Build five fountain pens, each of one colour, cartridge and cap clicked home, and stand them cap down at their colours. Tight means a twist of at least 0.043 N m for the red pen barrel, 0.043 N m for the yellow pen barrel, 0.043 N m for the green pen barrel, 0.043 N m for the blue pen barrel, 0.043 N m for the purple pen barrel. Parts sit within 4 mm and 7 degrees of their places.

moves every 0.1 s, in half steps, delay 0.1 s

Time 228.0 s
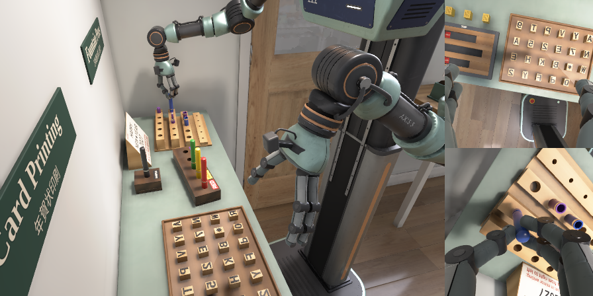C534 R442623533510599498587490452002t500490644i512509646m488509646e514548536 L520588340466593486462500593126t500575645i512426647m488426647e609572362

R502512498500462500500
R502510500
hold
R504506501500500500500
hold
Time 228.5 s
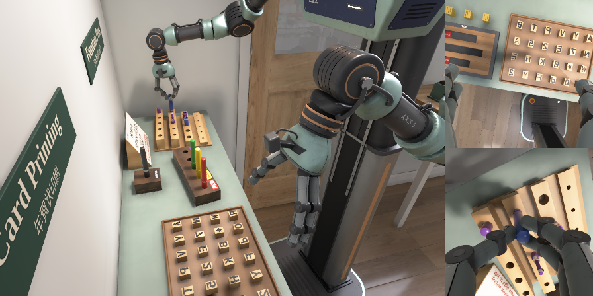C534 R442625533510599502599490488002t500490644i512509646m488509646e513550534 L521588340466593486462500593126t500575645i512426647m488426647e609572362

R504506501500504500500
R504506503500542500500
R505506505500590500500
R505506505500618500500
R505508505500622500500
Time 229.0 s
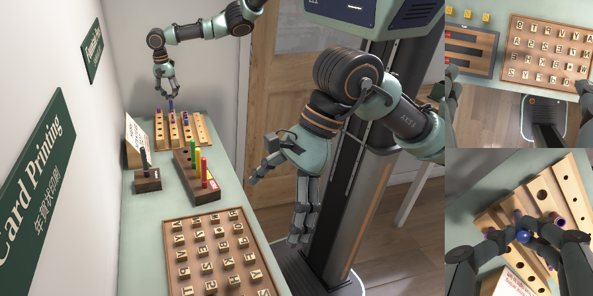C534 R442625533510599499591490460002t500490644i512509646m488509646e513549535 L521588340466593486462500593126t500575645i512426647m488426647e609572362

R507506505500622500500
R510506503500620500500
R510508501500618500500
R510508501500616500500
R508506501498612500500
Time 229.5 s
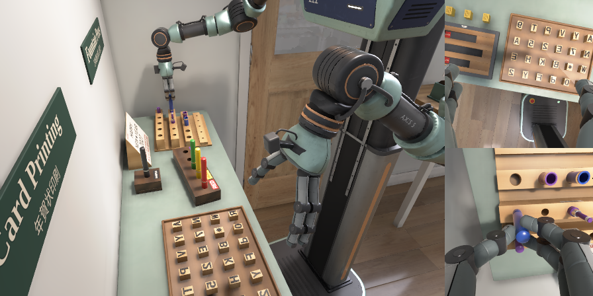C534 R443625534504600492512491401002t500490644i512509646m488509646e517546540 L521588340466593486462500593126t500575645i512426647m488426647e609572362

R508506499498612500500
R508508499500612500500
R509506497500612500500
R507506497500608500500
R507508497500606500500
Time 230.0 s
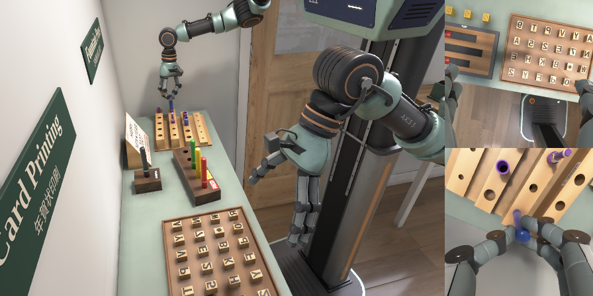C534 R444625534495600492425491435002t500490644i512509646m488509646e522544545 L521588340466593486462500593126t500575645i512426647m488426647e609572362

R507508497500612500500
R505508497500612500500
R503508494500610500500
R503508494498612500500
R503508496498612500500
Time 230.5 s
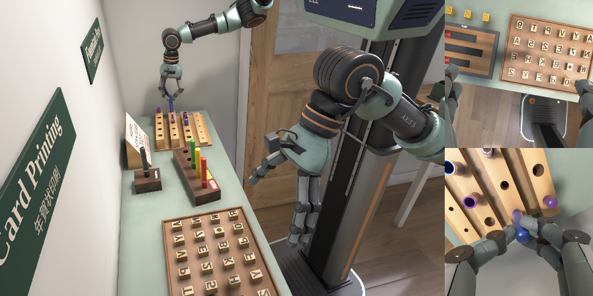C534 R444625533490600500403490524002t500490644i512509646m488509646e525545545 L521588340466593486462500593126t500575645i512426647m488426647e609572362

R500508498500618500500
R501508496500622500500
R498508498500626500500
R498508498500626500500
R498508500500628500500
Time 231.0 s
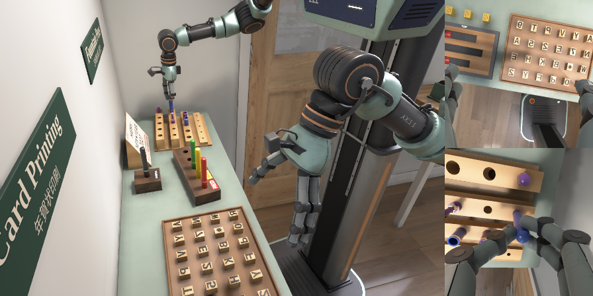C534 R443625532494599509471490595002t500490644i512509646m488509646e522549540 L521588340466593486462500593126t500575645i512426647m488426647e609572362

R498508502500630500500
R499508504500628500500
R500508502498626500500
R499508504500626500500
R502500502500592500500
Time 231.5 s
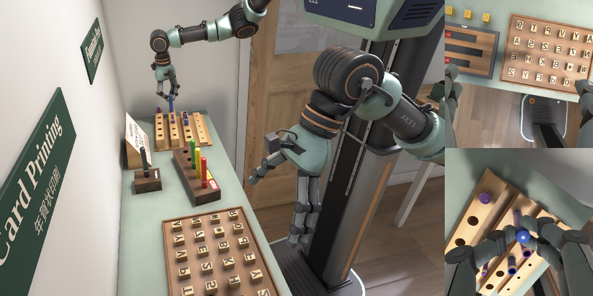C534 R442625532505599509572490568002t500490644i512509646m488509646e516551534 L521588340466593486462500593126t500575645i512426647m488426647e609572362

R502492500500544500500
R504490499500480500500
R505490497500426500500
R509494497500394500500
R509496497500384500500
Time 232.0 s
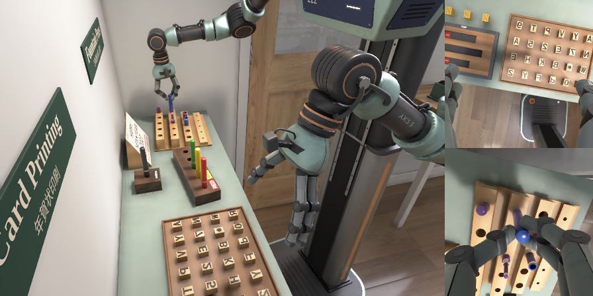C534 R442624532507599508583490555002t500490644i512509646m488509646e516551535 L520588341466593486462500593126t500575645i512426647m488426647e609572362

R509498497500384500500
R507498497498382500500
R506498499498386500500
R506498501500386502500
R508498501500384502500
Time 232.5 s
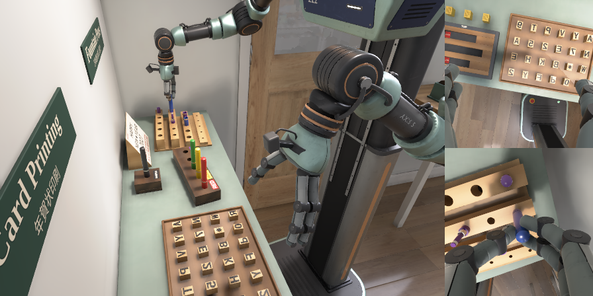C534 R443624532497599510494490599002t500490644i512509646m488509646e521549540 L520588340466593486462500593126t500575645i512426647m488426647e609572362

R506496503500384500500
R506496503500384500500
R504498503500386500500
R503498505500388500500
R503498505500392500500
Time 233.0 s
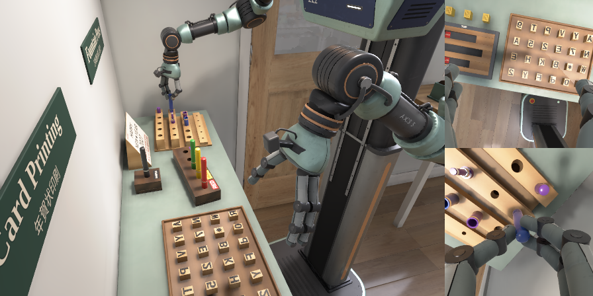C534 R444624532490599502412490547002t500490644i512509646m488509646e525544546 L521588340466593486462500593126t500575645i512426647m488426647e609572362

R503498505500394500500
R501498504500394500500
R499496504500394500500
R500496502500394500500
R500498502500394500500
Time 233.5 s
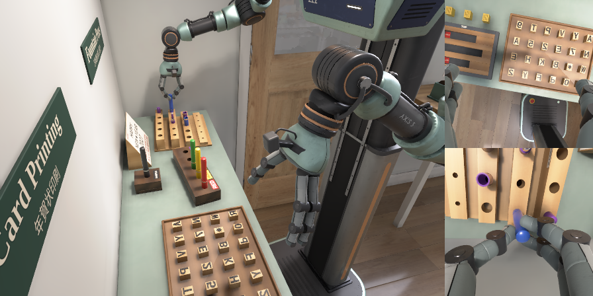C534 R444624534493599493411490455002t500490644i512509646m488509646e524542547 L520588340466593486462500593126t500575645i512426647m488426647e609572362

R500498500500390500500
R498498500500390500500
R498498500500388500500t500516493i500484493
R498498500500388500500
R498496498502386502500
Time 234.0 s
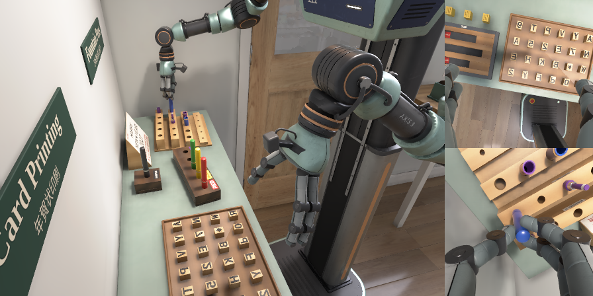C534 R443624534502599489485490402002t500489644i512509646m488509646e519545542 L520588340466593486462500593126t500575645i512426647m488426647e609572362

R499496496500386502500
R499498496500384500500
R499502496500388500500
R500508498502420500500
R502512498500462500500
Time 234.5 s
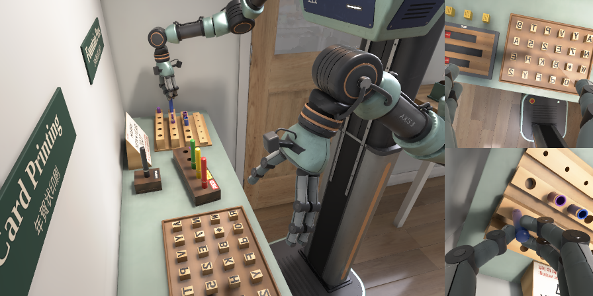C534 R442625533510599496576490436003t500489645i512509646m488509646e514548536 L520588340466593486462500593126t500575645i512426647m488426647e609572362

R504510501500492500500
hold
hold
hold
R504506503500548500500
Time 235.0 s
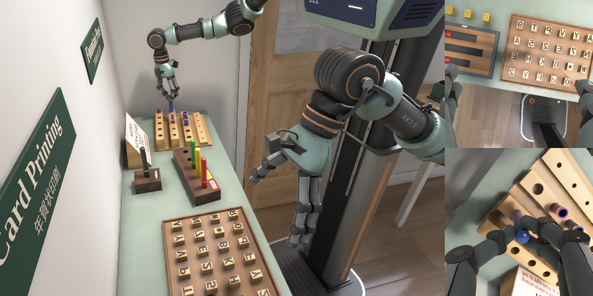C534 R442625533510599498586490449002t500489645i512509646m488509646e513549535 L521588340466593486462500593126t500575645i512426647m488426647e609572362

R506506503500594500500
R509506505500618500500
R509506505500620500500
R510506503500616500500
R508506501500614500500
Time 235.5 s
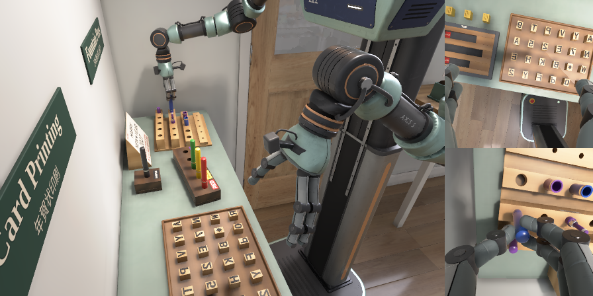C534 R442625534506600492531491405002t500489645i512509646m488509646e516547539 L521588340466593486462500593126t500575645i512426647m488426647e609572362

R508506499500614500500
R508506499500616500500
R508506499498612500500
R508506499498608500500
R509506497500610500500
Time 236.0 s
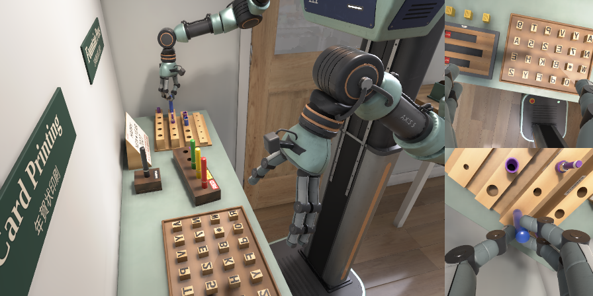C534 R443625534497600491438491422002t500489645i512509646m488509646e521544544 L521588340466593486462500593126t500575645i512426647m488426647e609572362

R507506497500608500500
R505506497500608500500
R505506497500610500500
R505506495500610500500
R503506496500612500500
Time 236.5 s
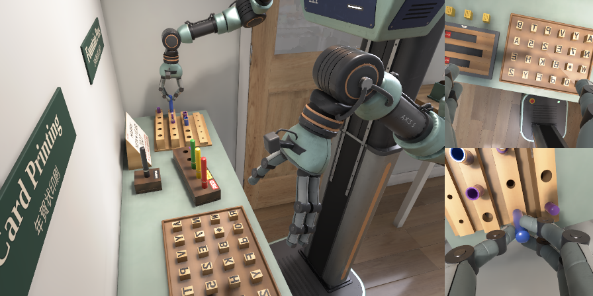C534 R444626533491600498401491504002t500489645i512509646m488509646e524544546 L521588340466593486462500593126t500575645i512426647m488426647e609572362

R501506496500612500500
R501506496500614500500
R501506496500618500500
R500506498500620500500
R498508500500620500500
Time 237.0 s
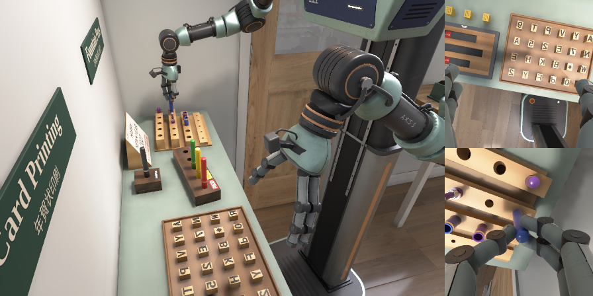C534 R443626532493600507450490586002t500489645i512509646m488509646e523548542 L521588340466593486462500593126t500575645i512426647m488426647e609572362

R498506500500620500500
R498506500500620500500
R500508502500618500500
R499508504500620500500
R499506504500622500500
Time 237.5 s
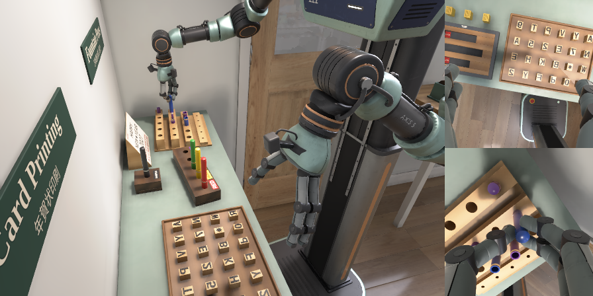C534 R442626532502600510548490587002t500489645i512509646m488509646e518551536 L521588340466593486462500593126t500575645i512426647m488426647e609572362

R499506504500608500500
R502508502500570500500
R504506503500528500500
hold
hold
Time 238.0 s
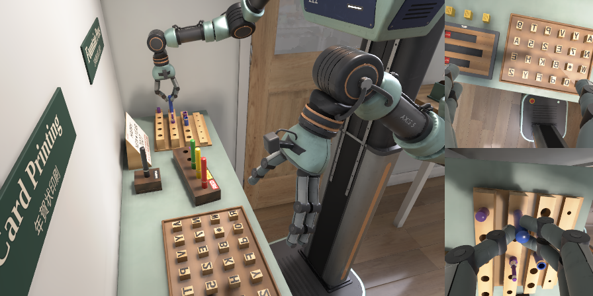C534 R442626532508599506594490534002t500489645i512509646m488509646e514551533 L521588340466593486462500593126t500575645i512426647m488426647e609572362

R504498499
R504490499500492500500
R504490499500452500500
R505490497500406500500
R507494495500384500500t500517491
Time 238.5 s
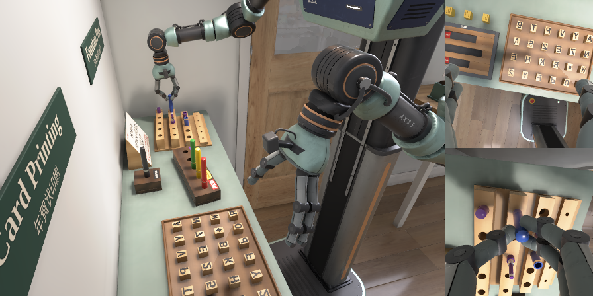C534 R442625532508599507588490546003t500489645i512509646m488509646e516550535 L520588340466593486462500593126t500575645i512426647m488426647e609572362

R509496497500378502500
R508498499500378502500
R508498499500376500500
R506498501500376500500
R506498501500378500500
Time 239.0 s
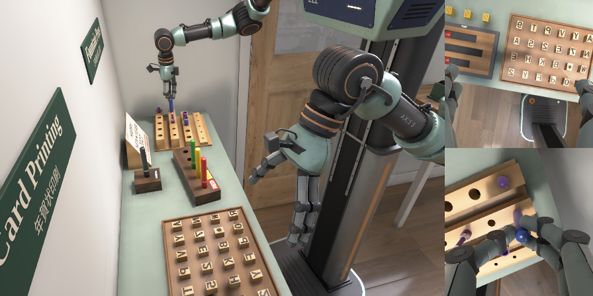C534 R443624532497599510502490599002t500489645i512509646m488509646e521549540 L521588340466593486462500593126t500575645i512426647m488426647e609572362

R506498503500378500500
R506498503500382500500
R506496503500384500500
R506498503500388500500
R503500505500390500500
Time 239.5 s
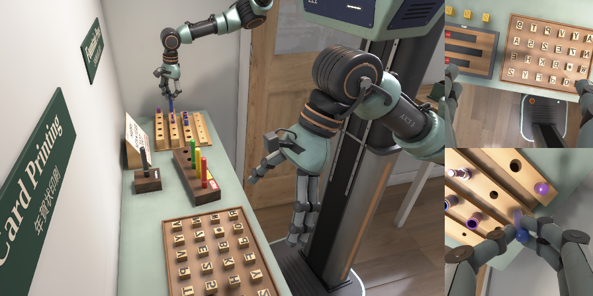C534 R444624532490599502413490549002t500489645i512509646m488509646e525545546 L520588340466593486462500593126t500575645i512426647m488426647e609572362

R501500504500390500500
R501502504500410500500
R502510502500452500500
R504514501500506498500
R504510499500560498500
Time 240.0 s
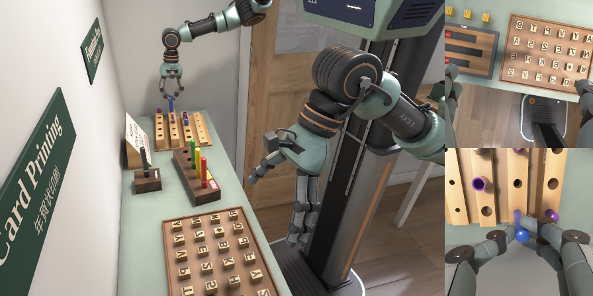C534 R444626533492599494404490472002t500489644i512509646m488509646e524543546 L520588340466593486462500593126t500575645i512426647m488426647e609572362

R507512497500596498500
R505512497500608498500
R503512496500612498500
R502512498500616500500
R503512496500618500500
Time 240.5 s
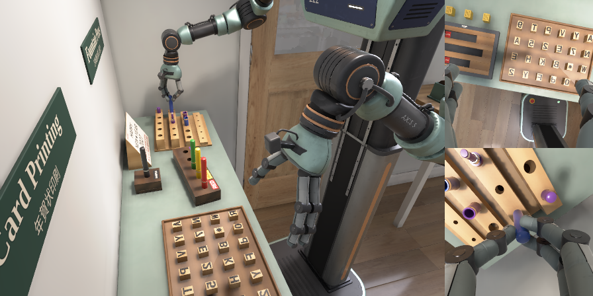C534 R444626533491600501410491544002t500490644i512509646m488509646e524546544 L521588340466593486462500593126t500575645i512426647m488426647e609572362

R502514498500612498500
R500516500500604498500
R500518500500604498500
R500518502500602498500
R502518502500600498500t500517492i500486494
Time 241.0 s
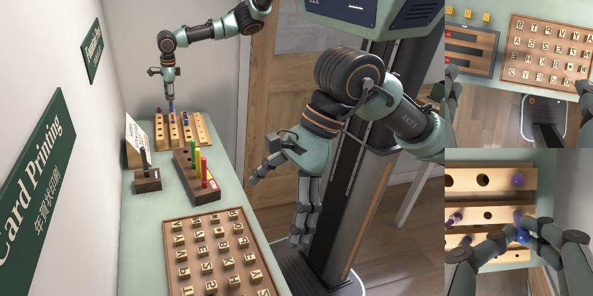C534 R443626532496600509485491598002t500490644i512509646m488509646e522550539 L521588340466593486462500593126t500575645i512426647m488426647e609572362

R501516504500602498500
R501516504500598498500
R501516504500602498500
R501516504500602498500
R503516505500602498500
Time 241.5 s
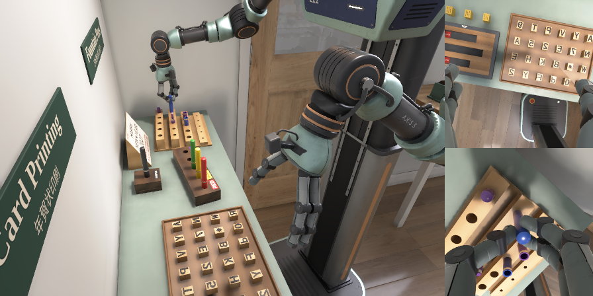C534 R442627532504600509565491576002t500490644i512509646m488509646e517551534 L521588340466593486462500593126t500575645i512426647m488426647e609572362

R504516503500576498500
R506516503500540500500
hold
hold
R506512501
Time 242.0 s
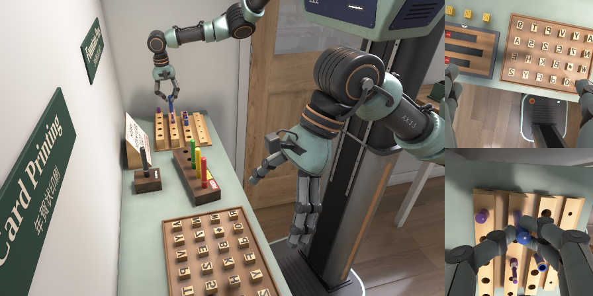C534 R442627533508600506594491534002t500490644i512509646m488509646e514551533 L521588340466593486462500593126t500575645i512426647m488426647e609572362

R506488499498492498500
R506462499498482500500
R502440498498476502500
R505434497498476500500
R509438493500476500500
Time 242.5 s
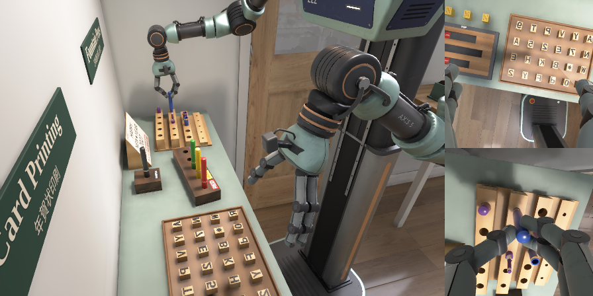C534 R442620533507600506589491544002t500490644i512509646m488509646e516548538 L520588341466593486462500593126t500575645i512426647m488426647e609572362

R514444488500478500500
R529462470500476500500
R546478448500474500500
R563492431500472500500
R572498422498472500500
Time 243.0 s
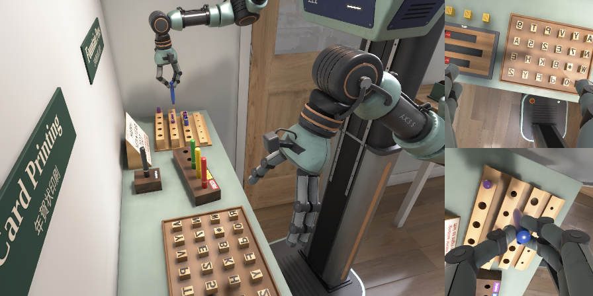C534 R447609527506600507578491563002t500490644i512509646m488509646e520542545 L520588340466593486462500593126t500575645i512426647m488426647e609572362

R563500431498476500500
R551500445498480500500
R527498470
R510498489500496498500
hold
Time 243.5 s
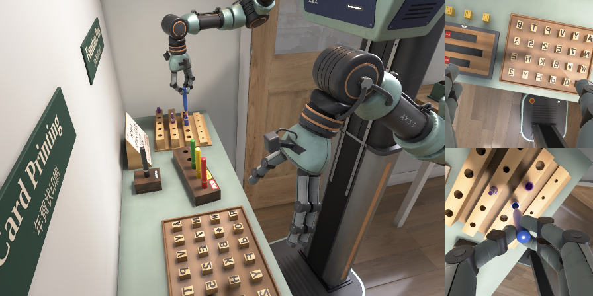C534 R461609511504600507564492576002t500490644i512509646m488509646e527545546 L521588340466593486462500593126t500575645i512426647m488426647e609572362

hold
hold
R504498499
hold
R502504498502500502500
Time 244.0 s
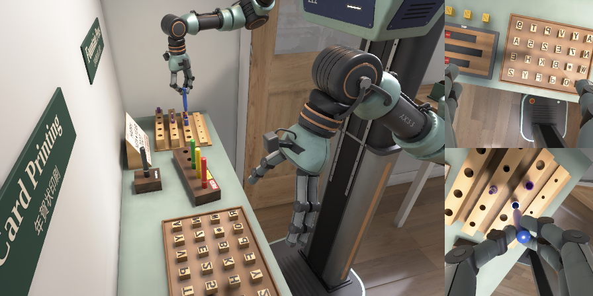C534 R460609511505600508564491577002t500490644i512509646m488509646e527546546 L520588340466593486462500593126t500575645i512426647m488426647e609572362

R502512498503500505500
R502526498
R502536500502500502500
R502540500
R502540500
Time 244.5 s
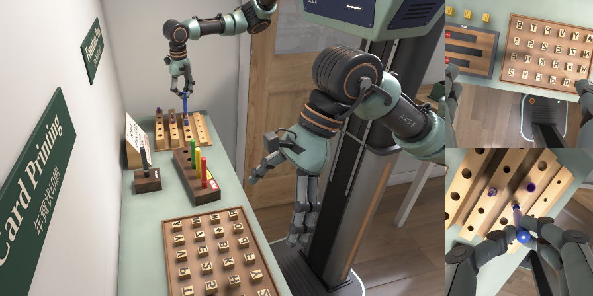C534 R460614511503600509564491576002t500490644i512509646m488509646e529550543 L520588340466593486462500593126t500575645i512426647m488426647e609572362

R502532498
R504516499
hold
hold
hold
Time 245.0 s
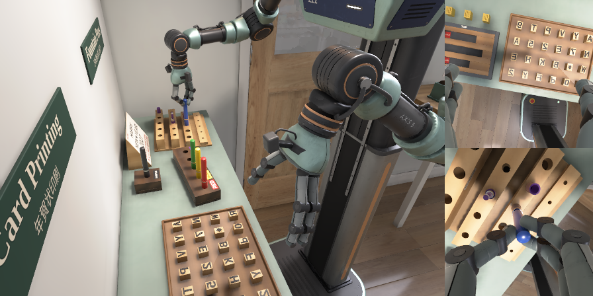C534 R460621511503600510564491576002t500490644i512509646m488509646e531554539 L520588340466593486462500593126t500575645i512426647m488426647e609572362

Rt500509496i500492497m500493497
Rt500499500i500499500m500499500
Rt500499500i500501500m500501500
R502500500t500498500i500503500m500503500
R502518502496500501500t500497500i500504500m500504500
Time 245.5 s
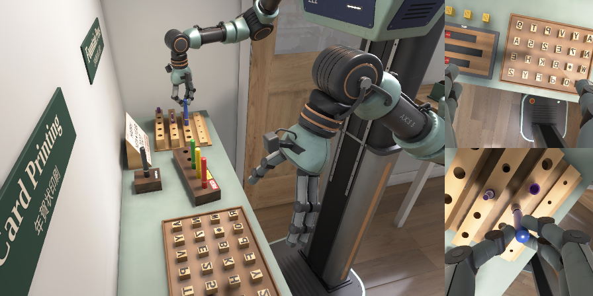C534 R461621511502600510564491576006t500488645i512511647m488511646e531554539 L520588340466593486462500593126t500575645i512426647m488426647e609572362

R504536503490500502500t500494500i500507500m500507500
R506548503488500502500t500494500i500508499m500508500
R504548503490500502500i500505499m500505500
R504550501i500502500
R502550500498500502500t500499501
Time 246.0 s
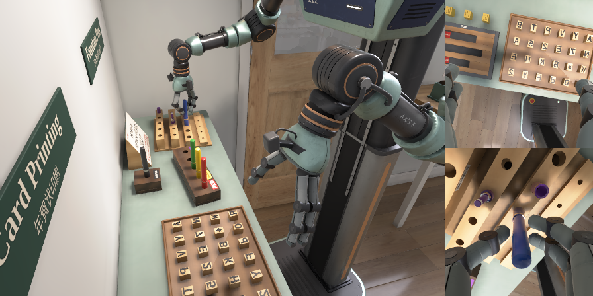C534 R461631512501600502564498577021t500481645i512519646m488519646e533555538 L521588340466593486462500593126t500575645i512426647m488426647e609572362

R500542498
R500530498
R502516498
hold
hold
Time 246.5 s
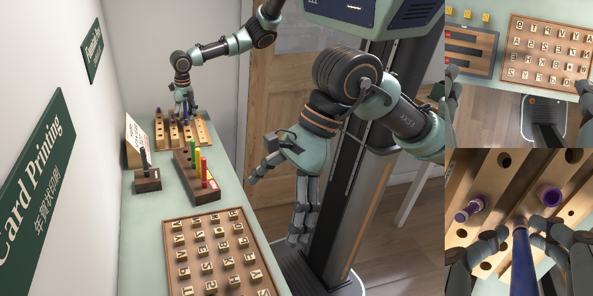C534 R461640511501600501564498577022t500480646i512519646m488519646e534559533 L520588340466593486462500593126t500575645i512426647m488426647e609572362

hold
R502496500t500506500i500496500m500496500
hold
R502498500t500506499i500496500m500496500
Rt500504500i500496500m500496500
R502500500i500495500m500496500
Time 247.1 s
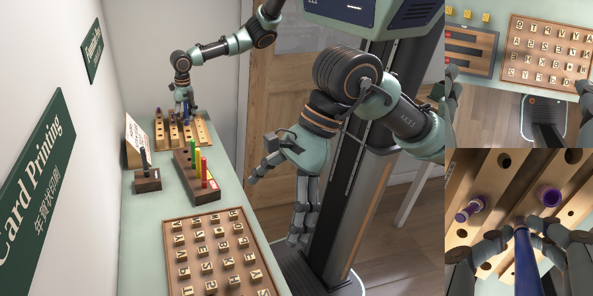C534 R461640512501600501564499577012t500486645i512515646m488515646e534559533 L520588340466593486462500593126t500575645i512426647m488426647e609572362

Rt500504498i500497499m500498499
R502502500t500508496i500495498m500496498
Rt500510495i500494497m500495498
R502502500i500493497m500495498
R504504501t500510496i500491497m500494498
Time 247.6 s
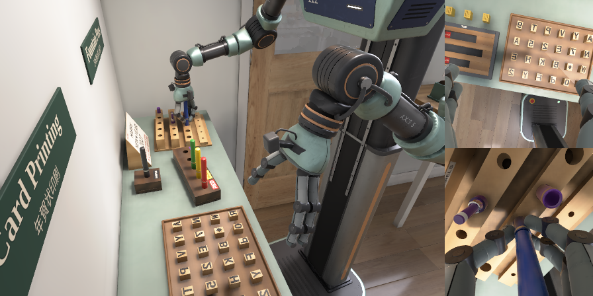C534 R461640512501600501564499577008t500489644i512514646m488512646e534559532 L521588340466593486462500593126t500575645i512426647m488426647e609572362

R504510501i500491496m500493497
R506520503500500498500t500512495i500490496m500492497
R507526505
R507532507499502496500m500494498
R508540511m500494498
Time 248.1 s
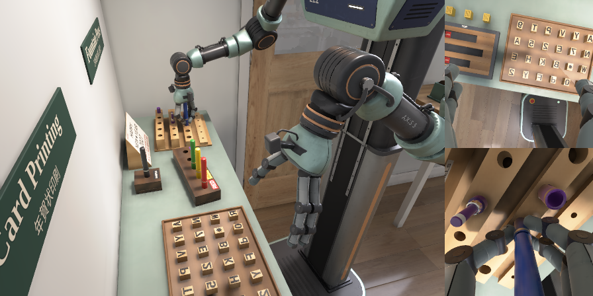C534 R460642511501600501564498577006t500489644i512513645m488510644e533560531 L521588340466593486462500593126t500575645i512426647m488426647e609572362

R510546514
R510546514
R510544512
hold
hold
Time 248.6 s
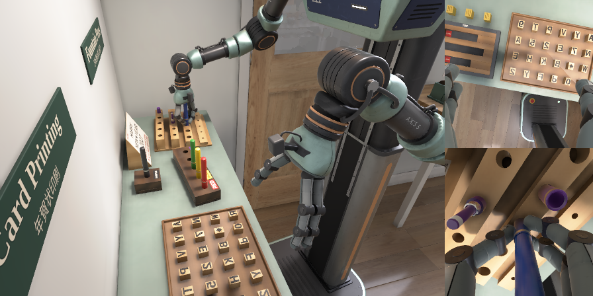C534 R461642511501600501564498577006t500489644i512514645m488510644e532561530 L522589339465593487462499593126t500575645i512426647m488426647e609572363

R509528509
R505514507498500498500
R504502503500500500500
R504492501
R504472501
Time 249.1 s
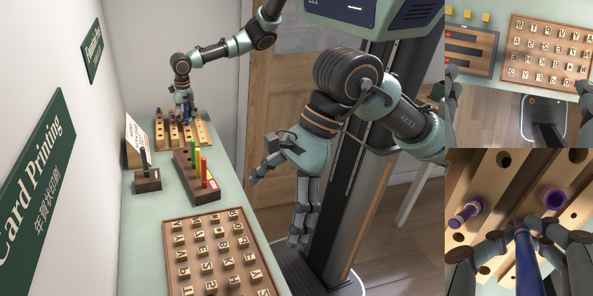C534 R461642512501600502564498577006t500489645i512514645m488510645e533560531 L520588340466593486462500593126t500575645i512426647m488426647e609572362

R502452500500498502500
R502446500500492502500t500508497i500493498m500497499
R505454495500482500500
R506458475500460500500
R509460451500438500500t500508496
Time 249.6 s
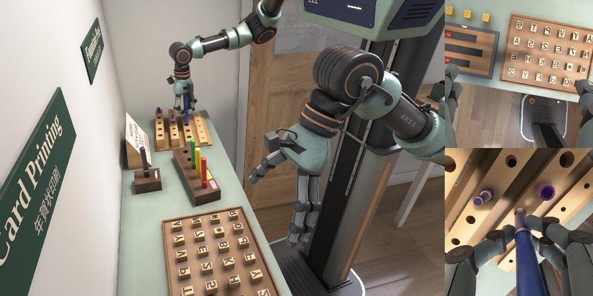C534 R461631511500600502557498582007t500489645i512515646m488511645e533556537 L521588340466593486462500593126t500575645i512426647m488426647e609572362

R513474425500420500500
R518490406500412500500
R522498394500406500500i500492497m500495498
R522500392500404500500t500510496i500491497m500494498
R520500392500402500500t500511495i500490496m500493497
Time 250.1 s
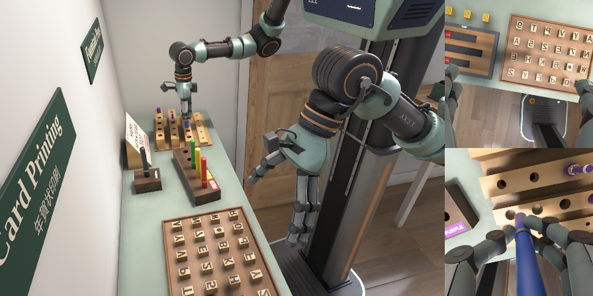C534 R465627489499600502486498599007t500489645i512515646m488511645e537565525 L520588340466593486462500593126t500575645i512426647m488426647e609572362

R520500392500402498500t500512494i500489496
R518500395500404500500
R518502395500406500500
R519502402500408500500
R518502410500416500500
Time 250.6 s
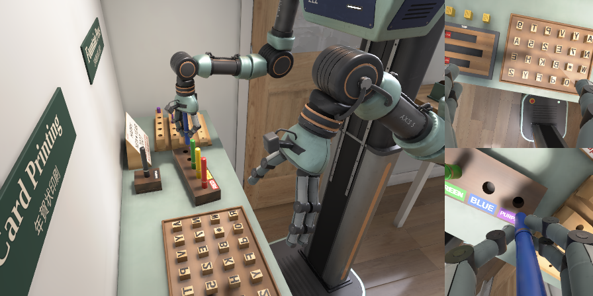C534 R469628461499600501416498554006t500489645i512514646m488511645e542574495 L520588340466593486462500593126t500575645i512426647m488426647e609572362

R514510435500438500500
R508520461500462500500t500509496i500491497m500495498
R504516484498482500500t500507497i500492497m500496499
hold
hold
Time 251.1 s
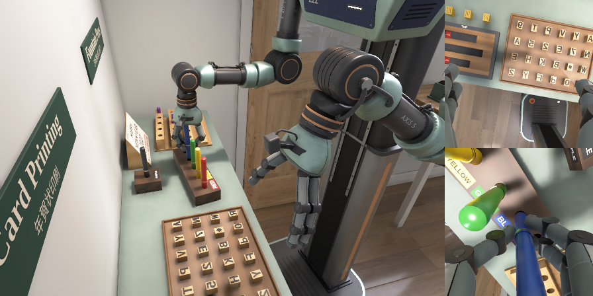C534 R471631449499600500401499517007t500489645i512514646m488511645e546574479 L521588340466593486462500593126t500575645i512426647m488426647e609572362

Rm500496498
hold
hold
R500500502
hold
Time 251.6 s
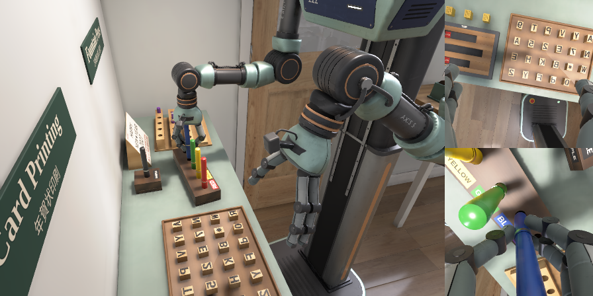C534 R471631449499600500401499517007t500489645i512514646m488511645e546574479 L521588340466593486462500593126t500575645i512426647m488426647e609572362

hold
hold
R504510503502498500500
R503520505
R503526505
R502526502500500502500
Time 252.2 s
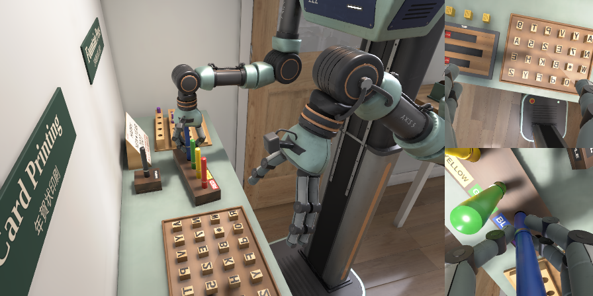C534 R471633449499600501401499516007t500489645i512514646m488511645e546574479 L521588340466593486462500593126t500575645i512426647m488426647e609572362

R502530500
R502530500
R502518502
R502506502
hold
